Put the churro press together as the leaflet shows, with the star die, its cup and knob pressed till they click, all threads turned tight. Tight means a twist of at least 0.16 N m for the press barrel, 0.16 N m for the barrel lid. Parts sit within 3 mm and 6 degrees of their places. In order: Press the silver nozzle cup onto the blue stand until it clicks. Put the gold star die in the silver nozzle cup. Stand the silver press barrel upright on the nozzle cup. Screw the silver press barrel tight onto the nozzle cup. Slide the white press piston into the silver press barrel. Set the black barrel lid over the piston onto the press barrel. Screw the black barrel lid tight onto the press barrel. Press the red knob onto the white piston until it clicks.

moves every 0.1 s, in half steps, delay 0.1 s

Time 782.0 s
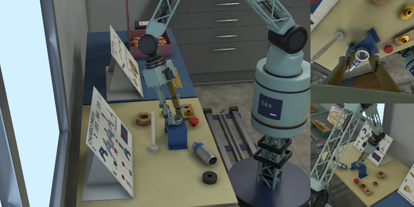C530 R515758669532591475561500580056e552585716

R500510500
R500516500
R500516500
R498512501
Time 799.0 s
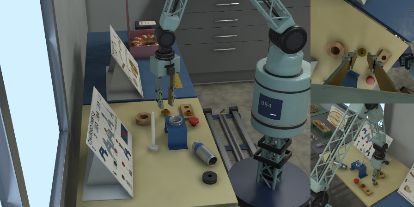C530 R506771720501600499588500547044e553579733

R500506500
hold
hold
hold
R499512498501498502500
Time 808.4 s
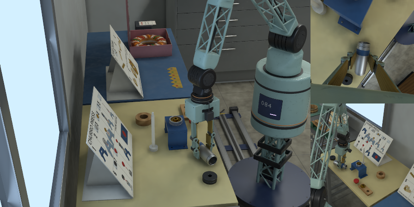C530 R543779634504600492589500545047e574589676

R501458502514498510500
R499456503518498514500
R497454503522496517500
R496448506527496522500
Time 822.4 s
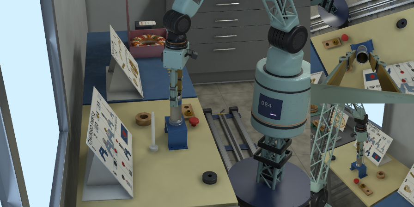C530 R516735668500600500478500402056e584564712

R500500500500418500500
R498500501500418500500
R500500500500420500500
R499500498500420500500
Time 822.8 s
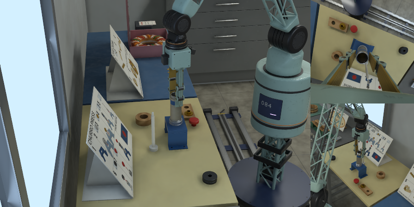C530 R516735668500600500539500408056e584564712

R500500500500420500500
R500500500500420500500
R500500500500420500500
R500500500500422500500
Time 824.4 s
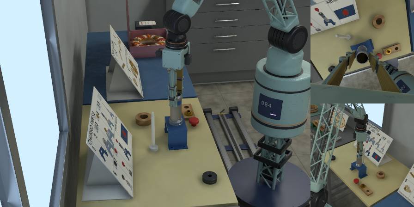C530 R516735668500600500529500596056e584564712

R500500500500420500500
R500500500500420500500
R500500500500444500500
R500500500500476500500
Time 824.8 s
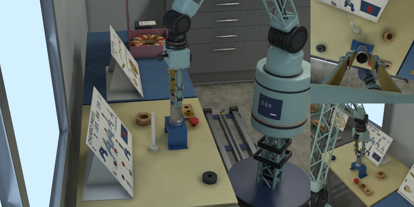C530 R516735668500600500469500595056e584564712

hold
hold
R500500500500502500482
hold
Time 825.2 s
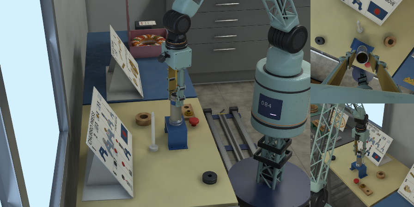C530 R516735668500600500459500591056e584564712

hold
hold
hold
hold
R500500500500510500500
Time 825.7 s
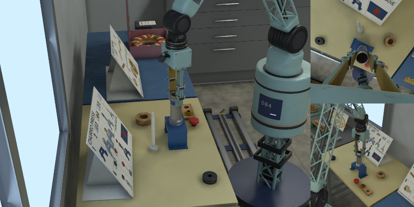C530 R516735668500600500460500591048e584564712

R500500500500540500500
R500500500500570500500
R500500500500580500500
R500500500500580500500
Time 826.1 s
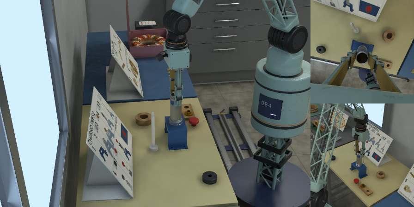C530 R516735668500600500487500599047e584564712

R500500500500580500500
R500500500500580500500
R500500500500580500500
R500500500500580500500
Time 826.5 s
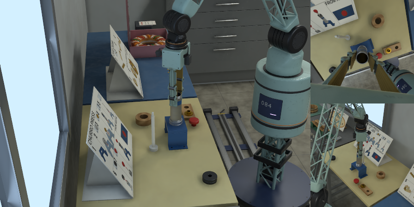C530 R516735668500600500546500589047e584564712

R500500500500580500500
R500500500500580500500
R500500500500582500500
R500500500500580500500
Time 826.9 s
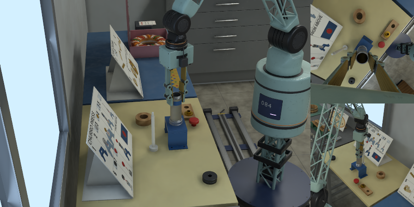C530 R516735668500600500589500546047e584564712

R499500498500580500500
R499500498500580500500
R500500500500580500500
R500500500500582500500
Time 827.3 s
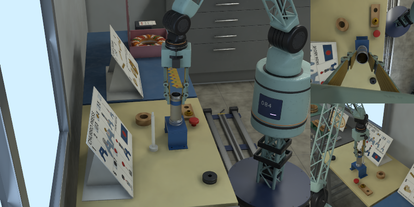C530 R516735668500600501599500487047e583565712

R500500500500580500500
R499500498500580500500
R499500498500580500500
R500500500500580500500
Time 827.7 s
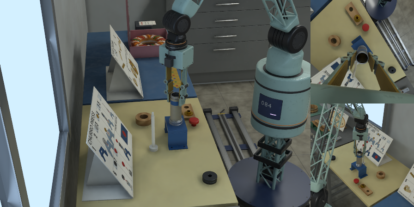C530 R516735668500600500573500432047e583565712

R500500500501582502500
R498500501501580502500
R498500501500580500500
R498500501500580500500
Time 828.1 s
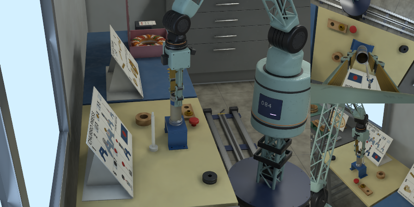C530 R516735668500600500521500402047e583565712

R499500498501580502500
R500500500501580502500
R498500501500580500500
R498500501500582500500
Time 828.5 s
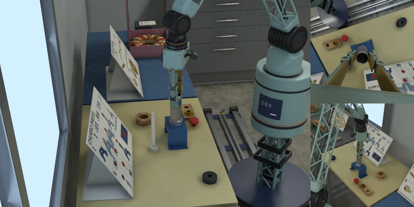C530 R516735668500600500461500408047e583564712

R498500501500582500500
R500500500500580500500
R500500500500580500500
R500500500500580500500
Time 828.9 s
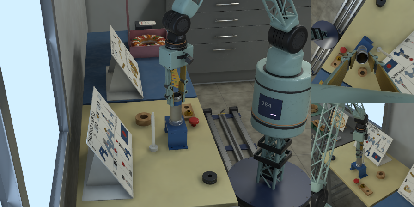C530 R516735668500600500415500447047e583565712

R498500501500580500500
R498500501500580500500
R500500500500580500500
R500500500500580500500
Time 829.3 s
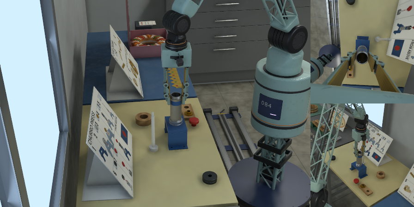C530 R516736668500600500400500506047e583565712

R500500500500582500500
R500500500500582500500
R500500500500570500510
R500500500500540500508
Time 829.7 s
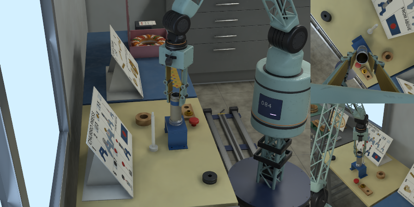C530 R516736668500600500422500562047e583565712

hold
hold
hold
hold
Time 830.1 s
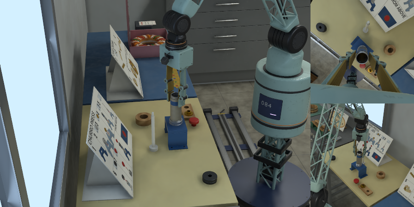C530 R516736668500600500434500575056e583565712

R500500500500490500500
R500500500500458500500
R500500500500430500500
R500500500500420500500
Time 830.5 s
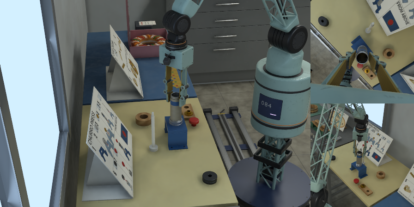C530 R516736668500600500415500553056e583565712

R500500500500420500500
R500500500500420500500
R500500500500420500500
R500500500500420500500
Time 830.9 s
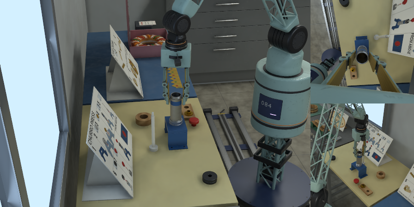C530 R516736668500600500400500503056e583565712

R500500500500418500500
R500500500500420500500
R500500500500420500500
R500500500500420500500
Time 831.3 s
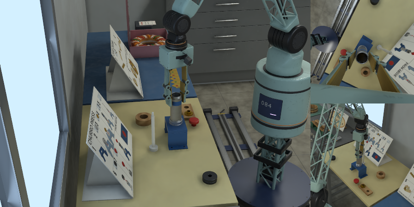C530 R516736668500600500416500445056e583565712

R500500500500420500500
R500500500500420500500
R500500500500420500500
R500500500500420500500
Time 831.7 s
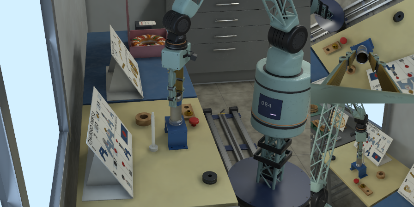C530 R516736668500600500463500407056e583565712

R500500500500420500500
R500500500500420500500
R500500500500420500500
R500500500500420500500
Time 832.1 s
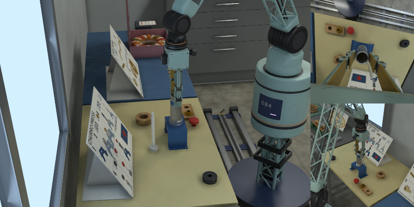C530 R516736668500600500523500403056e583565712

R500500500500418500500
R500500500500420500500
R500500500500420500500
R500500500500420500500
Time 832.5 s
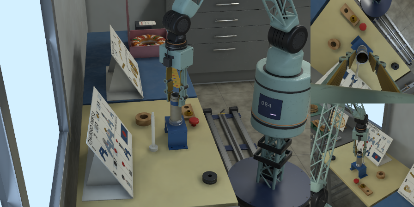C530 R516736668500600500575500434056e583565712

R500500500500420500500
R500500500500420500500
R500500500500420500500
R500500500500420500500
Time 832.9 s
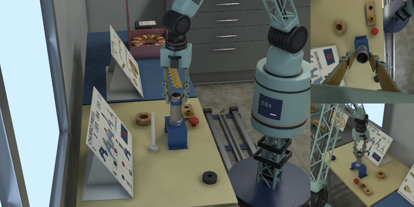C530 R516736668500600500600500497056e583565712

R500500500500420500500
R500500500500420500500
R500500500500420500500
R500500500500420500500
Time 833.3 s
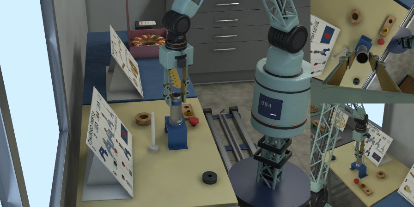C530 R516736668500600500588500548056e583565712

R500500500500420500500
R500500500500420500500
R500500500500420500500
R500500500500420500500
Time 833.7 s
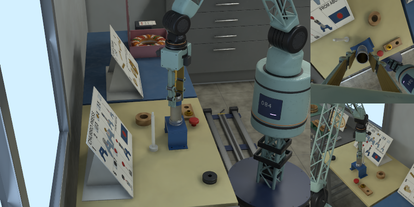C530 R516736668500600500544500590056e583565712

R500500500500420500500
R500500500500420500500
R498500501500420500500
R498500501500430500500
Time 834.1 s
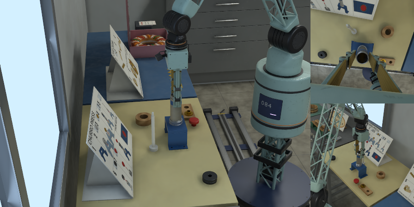C530 R516736668500600500484500599056e583565711

R500500500500460500500
hold
hold
R501500502500502500482
hold
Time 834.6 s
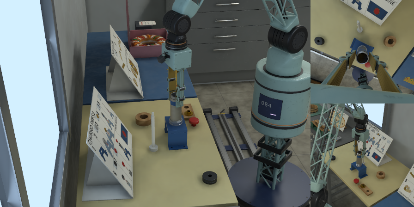C530 R516736668500600500460500592056e583565711

R500500500
hold
hold
hold
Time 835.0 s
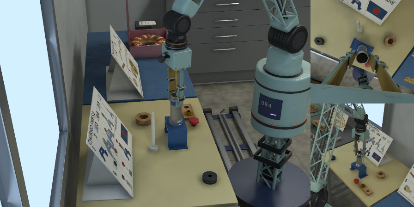C530 R516736668500600500460500592051e583565711

hold
R500500500500524500500
R500500500500556500500
R500500500500576500500
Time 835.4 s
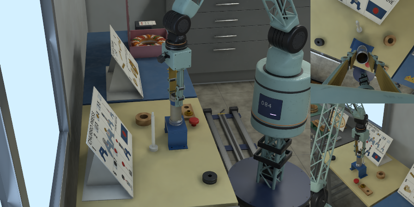C530 R516736668500600501467499594048e583565711

R500500500500580500500
R500500500500580500500
R500500500500580500500
R500500500500580500500
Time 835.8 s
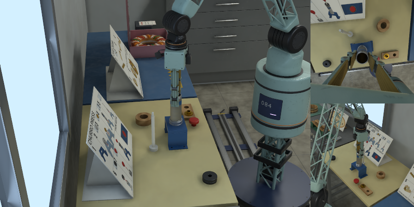C530 R516736668500600501525499597047e583565711

R500500500500580500500
R500500500500580500500
R500500500500582500500
R500500500501580502500
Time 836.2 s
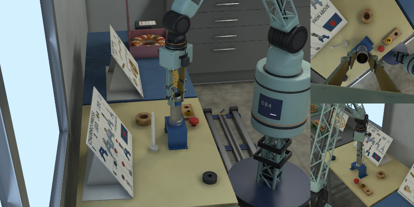C530 R516736668500600500576499565047e583565712

R500500500501580502500
R500500500500580500500
R500500500500580500500
R500500500501580502500
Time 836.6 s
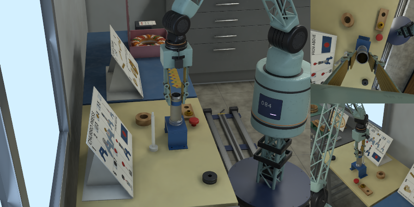C530 R516736668501600500600499502047e583565712

R500500500501580502500
R500500500500580500500
R500500500501582502500
R500500500501580502500
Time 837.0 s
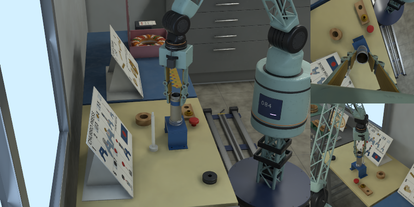C530 R516736668501600500587500451047e583565712

R500500500501580502500
R500500500500580500500
R500500500501580502500
R498500501501580502500
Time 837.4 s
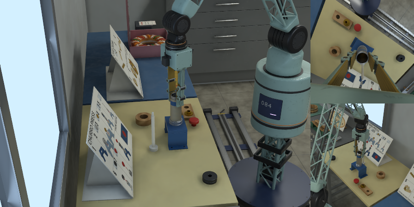C530 R516736668500600500543500410047e583565712

R500500500500580500500
R498500501500580500500
R500500500500580500500
R500500500500580500500
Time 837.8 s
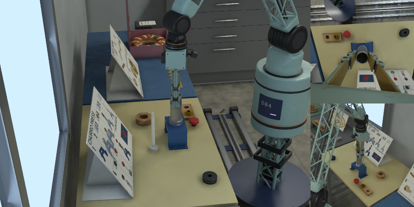C530 R516736668500600500483500401047e583565712

R500500500500580500500
R500500500500580500500
R498500501500580500500
R498500501500582500500
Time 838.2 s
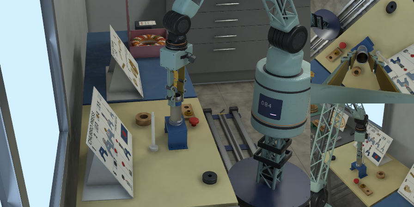C530 R516736668500600500430500428047e583565712

R500500500500582500500
R500500500500580500500
R500500500500578500500
R500500500500580500500
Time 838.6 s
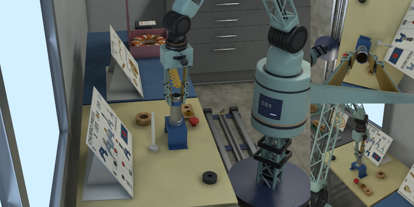C530 R516736668500600500402500482047e583565712

R500500500500580500500
R500500500500580500500
R500500500500580500500
R500500500500580500510
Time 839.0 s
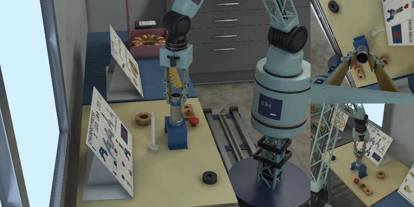C530 R516736668500600500409500542047e583565711

R500500500500556500508
R500500500500524500500
hold
R500500500500498500500
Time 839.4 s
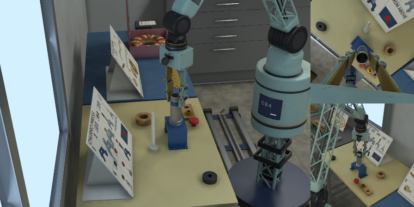C530 R516736668500600500434500575056e583565711

R500500500500474500500
R500500500500442500500
R500500500500424500500
R500500500500420500500
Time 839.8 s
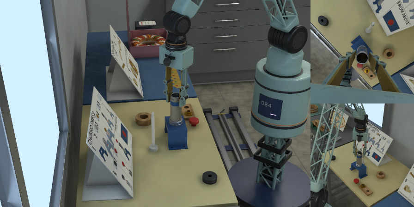C530 R516736668500600500420500559056e583565711

R500500500500420500500
R500500500500420500500
R500500500500420500500
R500500500500420500500
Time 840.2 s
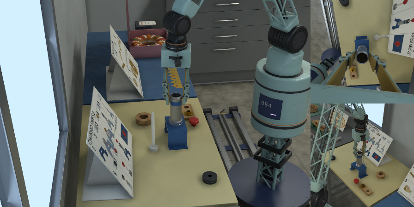C530 R516736668500600500400500503056e583565711

R500500500500420500500
R500500500500422500500
R500500500500422500500
R500500500500420500500
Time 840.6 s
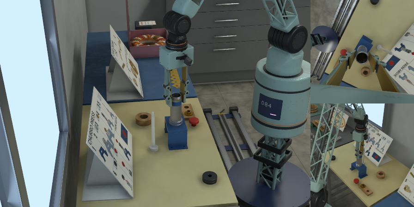C530 R516736668500600500420500439056e583565711

R500500500500420500500
R500500500500424500500
R500500500502452499500
R500500500502482499500
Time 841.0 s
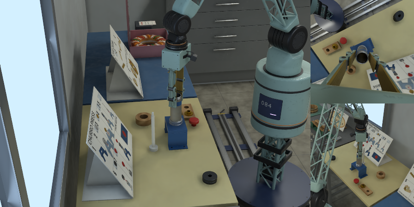C530 R516736668500600500462500408056e583565712

R500502500500498500500
hold
hold
R500500500500500500482
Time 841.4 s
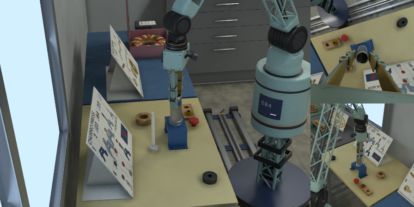C530 R516736668500600500469500405056e583565711

hold
hold
hold
R500500500500504500500
